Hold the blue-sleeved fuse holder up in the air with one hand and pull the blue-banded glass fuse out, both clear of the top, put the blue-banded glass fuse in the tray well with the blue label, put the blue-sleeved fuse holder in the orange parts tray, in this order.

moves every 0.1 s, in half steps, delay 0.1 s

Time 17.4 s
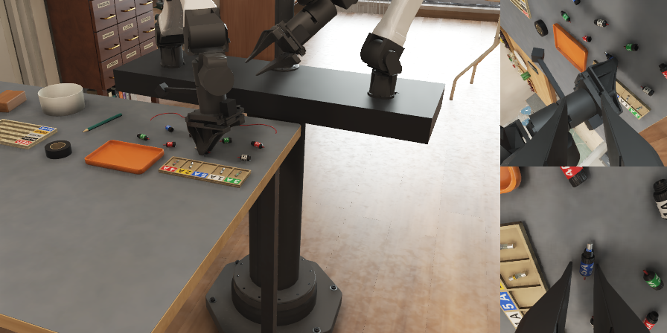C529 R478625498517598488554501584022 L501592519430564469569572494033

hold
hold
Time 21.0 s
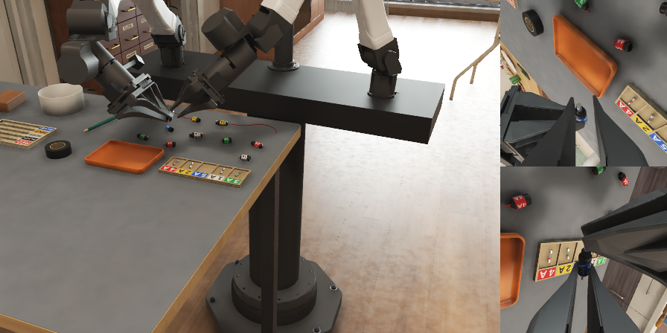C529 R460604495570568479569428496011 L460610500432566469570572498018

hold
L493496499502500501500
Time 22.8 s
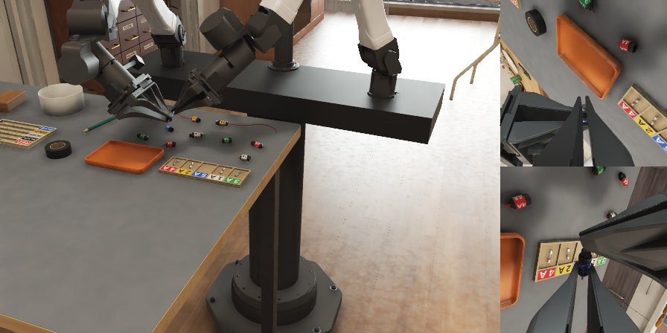C529 R460604495570568479569428496011 L459609500431566469569572499004

R503498500500502497500 L508510506502500494500
R500498494497502497500 L508512512505502494500
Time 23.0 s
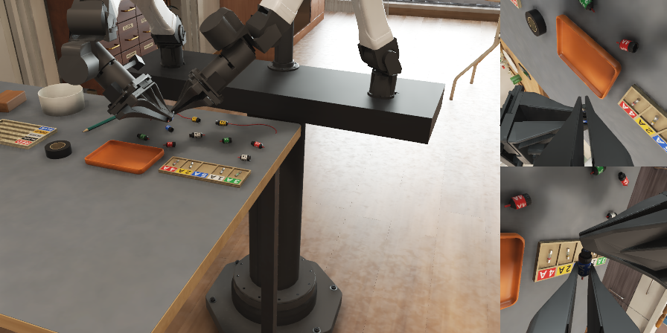C529 R460604495570568479569428496011 L459609500431566469569572499004

R499498489494502498500 L510514519508504494500
R497496479489502501500 L509516523510506495500
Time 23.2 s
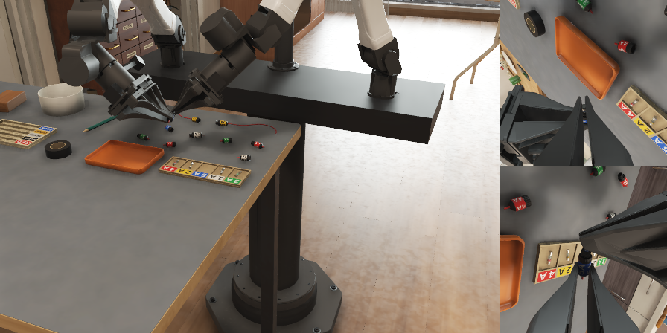C529 R460604495570568479569427495011 L459609501432566470570572499004

R495496472486502501500 L510518532511510493500
R494496466482502503500 L509520539514512493500
R492496459479502503500 L508522546515514492500
R491496455476502503500 L510524553518516491500
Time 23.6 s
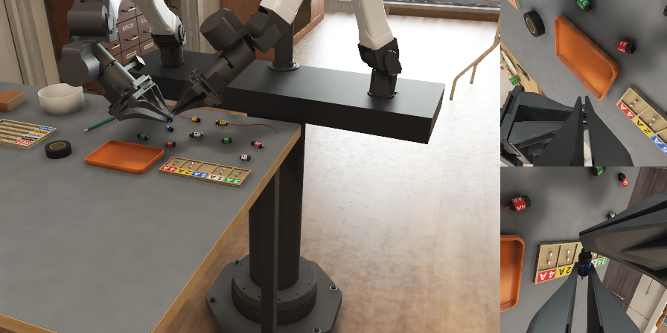C529 R460604494570568479569427495011 L459610502431566470570571499004

R490494453476502503500 L510524553
L510520540516512493500
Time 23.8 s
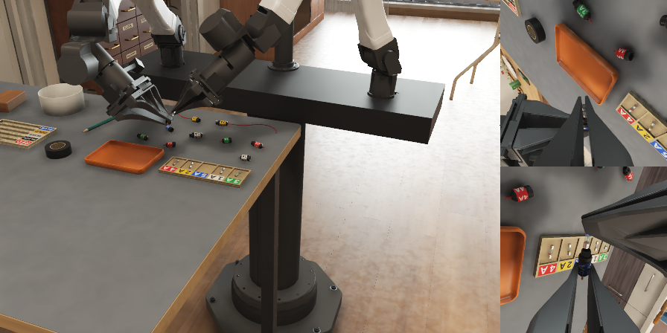C529 R459605492569568475570428499011 L459611505431568474571571498004

L510514522
L507510514
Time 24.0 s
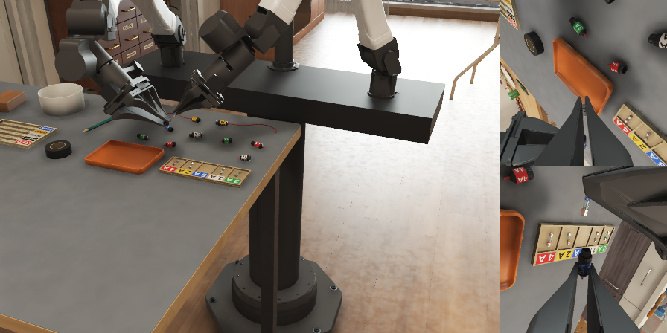C529 R458604489569567472570429502011 L459612507432570478572570498004

hold
R496500492499502502500 L512508505502504494500
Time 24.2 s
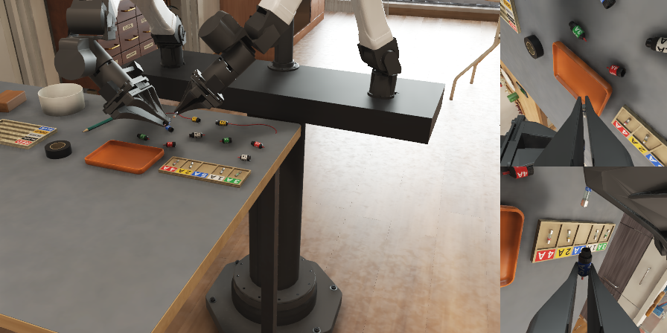C529 R458604489569567471570429503011 L460612507432570479572570499004

R489502488502502504500 L527508496500504487500
R475506484507506514500 L543508484497508476500
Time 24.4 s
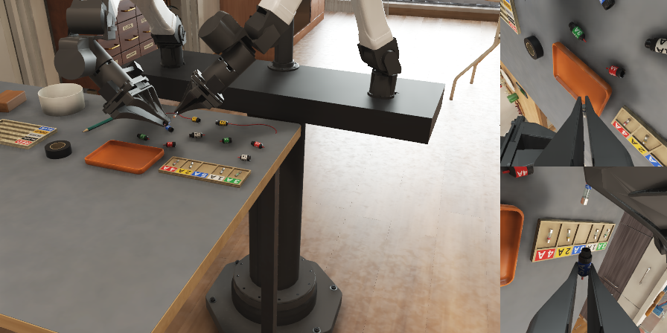C529 R458604489568567471570429503011 L460612507432570480572569499004

R453512484515514529500 L558504468493514462500
R439520495525520542500 L566502453489520448500
